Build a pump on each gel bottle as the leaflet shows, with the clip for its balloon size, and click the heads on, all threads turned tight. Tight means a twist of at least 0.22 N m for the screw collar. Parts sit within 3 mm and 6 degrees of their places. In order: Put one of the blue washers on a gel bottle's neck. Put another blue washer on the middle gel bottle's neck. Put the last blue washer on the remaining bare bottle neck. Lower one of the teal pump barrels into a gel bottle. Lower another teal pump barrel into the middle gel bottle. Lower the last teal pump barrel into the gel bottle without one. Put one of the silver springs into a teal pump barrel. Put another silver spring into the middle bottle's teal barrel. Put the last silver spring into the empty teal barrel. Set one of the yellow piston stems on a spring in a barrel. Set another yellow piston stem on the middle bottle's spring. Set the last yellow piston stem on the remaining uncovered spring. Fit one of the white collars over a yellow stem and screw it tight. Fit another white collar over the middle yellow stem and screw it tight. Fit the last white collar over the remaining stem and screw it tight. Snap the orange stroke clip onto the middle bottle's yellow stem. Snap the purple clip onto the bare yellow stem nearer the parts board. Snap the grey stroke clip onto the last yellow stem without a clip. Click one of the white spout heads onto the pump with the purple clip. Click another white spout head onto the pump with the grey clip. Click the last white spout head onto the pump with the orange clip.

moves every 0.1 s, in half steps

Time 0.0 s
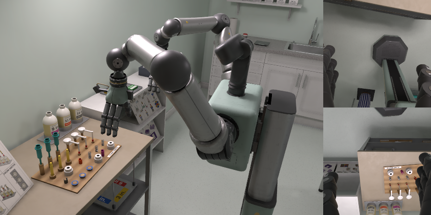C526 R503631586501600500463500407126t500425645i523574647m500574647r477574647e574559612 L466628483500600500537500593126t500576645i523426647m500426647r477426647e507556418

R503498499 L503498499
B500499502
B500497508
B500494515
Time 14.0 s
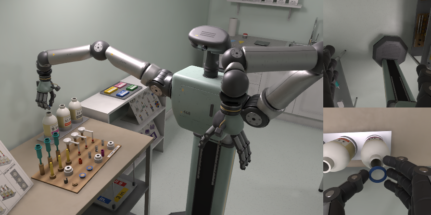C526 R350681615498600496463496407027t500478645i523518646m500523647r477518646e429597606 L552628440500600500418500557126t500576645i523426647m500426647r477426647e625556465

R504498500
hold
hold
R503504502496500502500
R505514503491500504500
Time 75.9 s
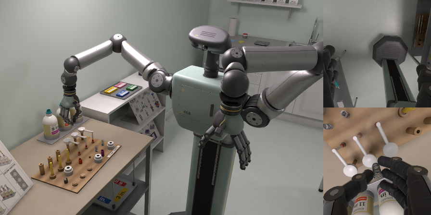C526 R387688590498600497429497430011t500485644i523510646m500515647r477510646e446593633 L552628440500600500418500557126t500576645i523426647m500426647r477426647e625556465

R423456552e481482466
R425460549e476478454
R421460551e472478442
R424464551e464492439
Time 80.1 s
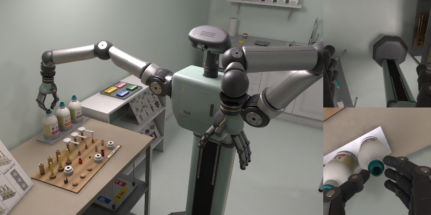C526 R350684615492599491429488431024t500478645i523520646m500520646r477520646e432599615 L552628440500600500418500557126t500576645i523426647m500426647r477426647e625556465

hold
R503492502
R505484503505500496500
R514476496509500493500
R536474486510500494500
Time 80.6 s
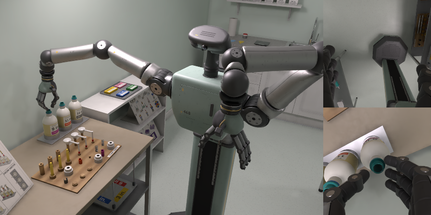C526 R351681616495600494429492430024t500478645i523520647m500520646r477520647e431597612 L552628440500600500418500557126t500576645i523426647m500426647r477426647e625556465

R557478478506500497500t500498500i500501500m500501500r500501500
R568492475e539466548
R573506471501500498500t500499500e545464545
R578518467e543472541
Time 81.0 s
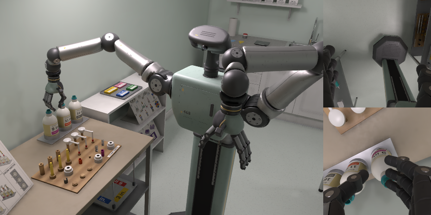C526 R364680610497600497428496430026t500477645i523521647m500521646r477521647e440589621 L552628440500600500418500557126t500576645i523426647m500426647r477426647e625556465

R584528459e542488548
R590536453e537498547
R589538450e531502539
R591540451e527502530
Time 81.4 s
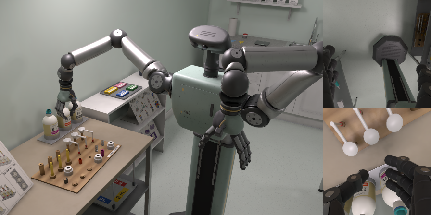C526 R383688600497600498428496431026t500477645i523521647m500521646r477521647e449587631 L552628440500600500418500557126t500576645i523426647m500426647r477426647e625556465

R591540451
R593538452
R592536454
R593536457
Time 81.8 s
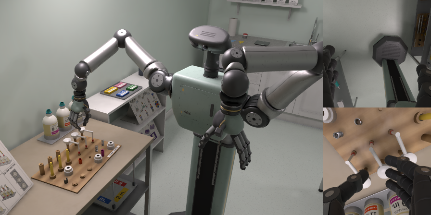C526 R403697590497600498428496431026t500477645i523521647m500521646r477521647e453588636 L552628440500600500418500557126t500576645i523426647m500426647r477426647e624556465

R593540460
R581550469
R558560481
R534560490
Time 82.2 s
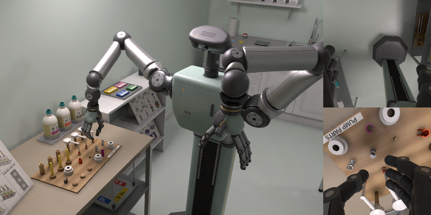C526 R419708583497600498428496431026t500477645i523521647m500521646r477521647e451592637 L552628440500600500418500557126t500576645i523426647m500426647r477426647e624556465

R518546497
R507524500
R504508500499500502500
hold
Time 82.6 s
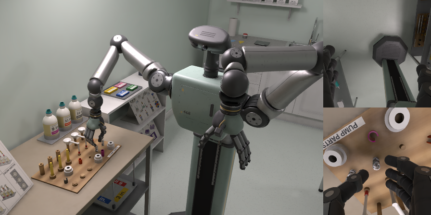C526 R421715582497600497428496431026t500477645i523521647m500521646r477521647e448595636 L552628440500600500418500557126t500576645i523426647m500426647r477426647e624556465

hold
hold
R502508501
R503518499
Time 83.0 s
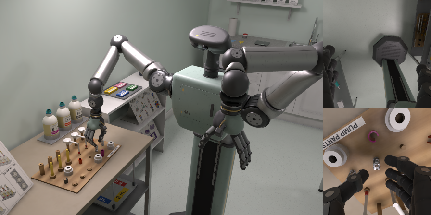C526 R422716582497600497428496431026t500477645i523521647m500521646r477521647e448596636 L552628440500600500418500557126t500576645i523426647m500426647r477426647e624556465

R503524499
R503522499t500502500i500497500m500499500r500497500
R504520500t500506500i500494500m500495500r500494500
R503518502
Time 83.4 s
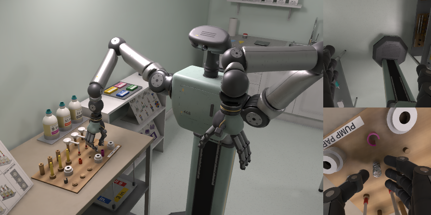C526 R422721582497600497428496431023t500479645i523519647m500520646r477519647e445599635 L552628440500600500418500557126t500576645i523426647m500426647r477426647e624556465

R502510501t500506500i500494500m500495500r500494500
Rt500505500m500495500
Rt500504500i500497500m500495500r500497500
Rt500504499i500497499m500498500r500497499
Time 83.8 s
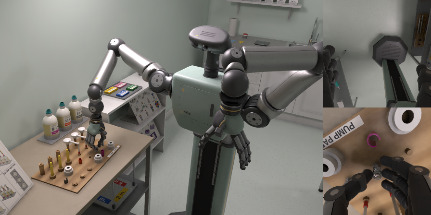C526 R422723582497600497428496430013t500484645i523513647m500515647r477513647e445600635 L552628440500600500418500557126t500576645i523426647m500426647r477426647e624556465

Rt500505498m500498499
Rt500505498i500497499m500497499r500497499
R502496501
R502486501501500498500m500495499
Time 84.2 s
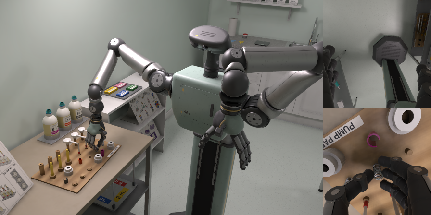C526 R422723582497600497428496430012t500486645i523510646m500516647r477510646e445600635 L552628440500600500418500557126t500576645i523426647m500426647r477426647e624556465

R503472502m500495498
R499448506
R494428515t500503499
R479420532
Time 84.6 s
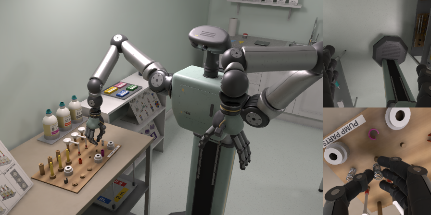C526 R421712583498600498428497430011t500486645i523510646m500515647r477510646e450593636 L552628440500600500418500557126t500576645i523426647m500426647r477426647e624556465

R464424549
R451434559
R441444565
R436452567
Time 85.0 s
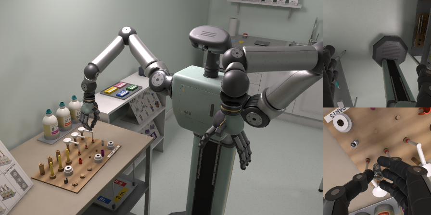C526 R410698596498600497428497430011t500486645i523510646m500515647r477510646e459584639 L552628440500600500418500557126t500576645i523426647m500426647r477426647e624556465

R435454564
R432454564
R431456562
R431456562
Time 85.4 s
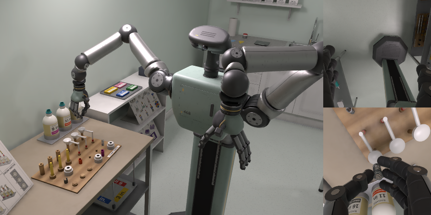C526 R394688610498600497428497430011t500486645i523510646m500515647r477510646e459581637 L552628440500600500418500557126t500576645i523426647m500426647r477426647e624556465

R432458560
R430460561
R430462561
R428462564
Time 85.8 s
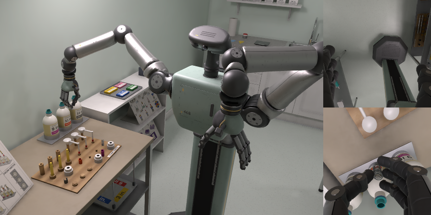C526 R378679623498600497428497430011t500486645i523510646m500515647r477510646e452581631 L552628440500600500418500557126t500576645i523426647m500426647r477426647e624556465

R430466563
R439476561
R445484558
R461494542
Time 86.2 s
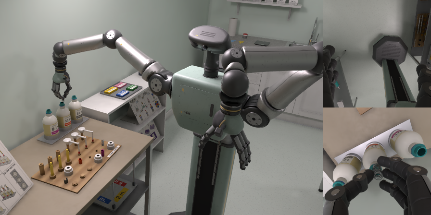C526 R364674636498600497428497430011t500486645i523510646m500515647r477510646e441587620 L552628440500600500418500557126t500576645i523426647m500426647r477426647e625556465

R479502525
R493502512
hold
hold
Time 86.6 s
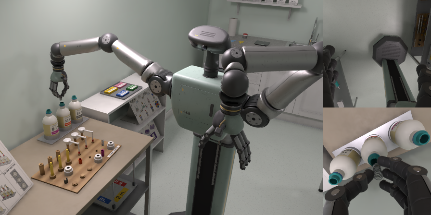C526 R360675640498600498428497430011t500486645i523510646m500515647r477510646e438590618 L552628440500600500418500557126t500576645i523426647m500426647r477426647e625556465

R503498499
hold
R503500502497498505500
R508502502495498509500
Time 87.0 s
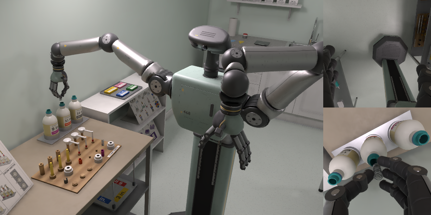C526 R360675640497600498428496430011t500486645i523510646m500515647r477510646e439590620 L552628440500600500418500557126t500576645i523426647m500426647r477426647e625556465

R510502503495500509500
R508504502
R509506501498500503500
R507508500499500502500
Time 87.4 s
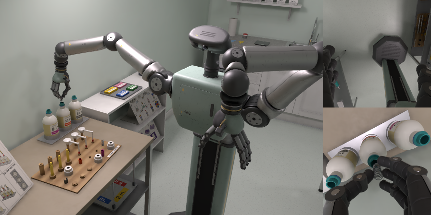C526 R361676640492600494429490430011t500486645i523510646m500515647r477510646e443590626 L552628440500600500418500557126t500576645i523426647m500426647r477426647e625556465

R506508501
R505510503
R506514501
R504518500
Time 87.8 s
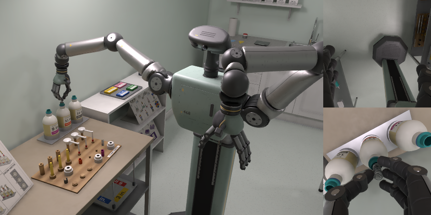C526 R362679640492600494429490430011t500486645i523510646m500515647r477510646e443591627 L552628440500600500418500557126t500576645i523426647m500426647r477426647e625556465

R503520499
R504518500
R504510500
hold
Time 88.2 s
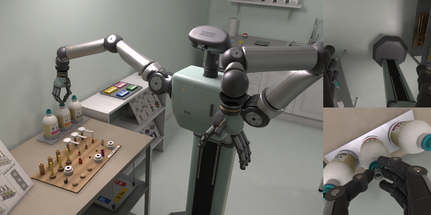C526 R362684640492600494429490430011t500486645i523510646m500515647r477510646e443593628 L552628440500600500418500557126t500576645i523426647m500426647r477426647e625556465

hold
hold
Rt500501500m500497499
Rt500499500m500499500
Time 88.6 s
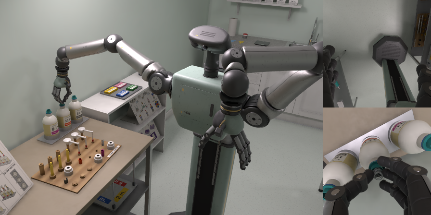C526 R362683640492600494429490430011t500486645i523510646m500515647r477510646e443593628 L552628440500600500418500557126t500576645i523426647m500426647r477426647e625556465

Ri500501500m500501500r500501500
hold
Rt500499500i500502500m500502500r500502500
Ri500502500r500502500
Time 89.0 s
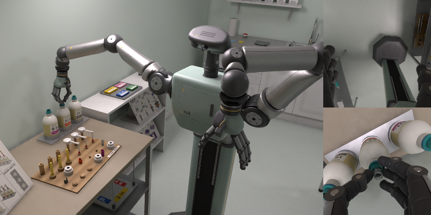C526 R362683640492600494429490430014t500485645i523511646m500517647r477511646e443593628 L552628440500600500418500557126t500576645i523426647m500426647r477426647e625556465

Rt500495500i500506500m500505500r500506500
Rt500494500i500508501r500508501
Ri500508501r500508501
Rm500500499
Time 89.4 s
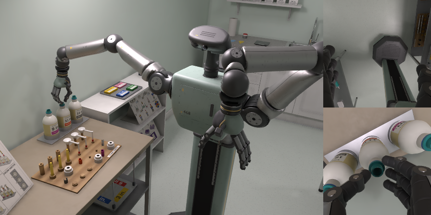C526 R362683640492600494429490430023t500480645i523518647m500521647r477518647e443593628 L552628440500600500418500557126t500576645i523426647m500426647r477426647e625556465

Rt500498500
Ri500501500m500499500r500501500
R503492502501500498500
R504482500504500493500
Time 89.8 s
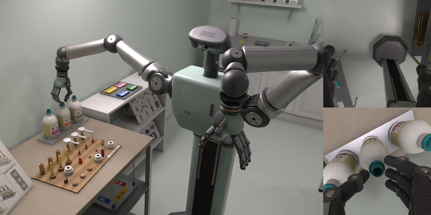C526 R362683640492600495429491430024t500478645i523520647m500521647r477520647e442593627 L552628440500600500418500557126t500576645i523426647m500426647r477426647e625556465

R514478492505500491500
R532478477504500493500
R556486463t500499500i500501500m500501500r500501500e540460523
R578500453
